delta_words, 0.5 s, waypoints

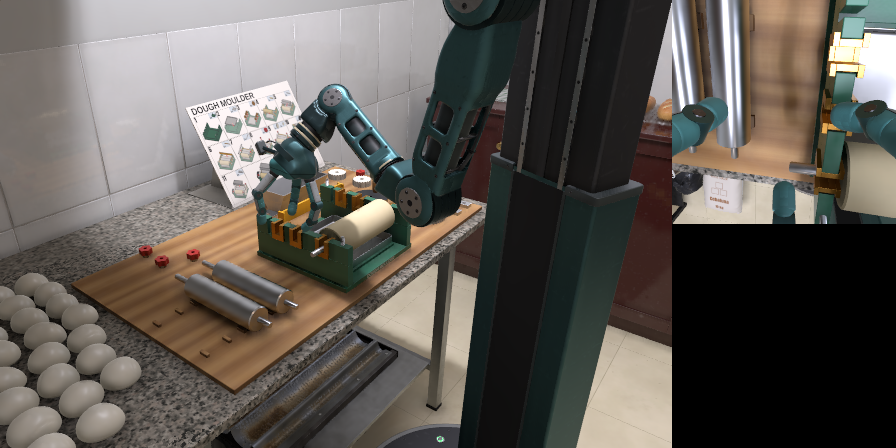R -103 481 1008, -16 98 -6, 90 18 39, 80, tips 0 -53 153, 40 23 152, -40 23 152. Base. Camera 644, -1 44 90, 100 1 0

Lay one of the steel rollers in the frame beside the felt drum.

R left 67 down 80 near 48 tipnear 7 ccw 28 tipleft 8 open 4t500502500i504502501m496502501 B500500500
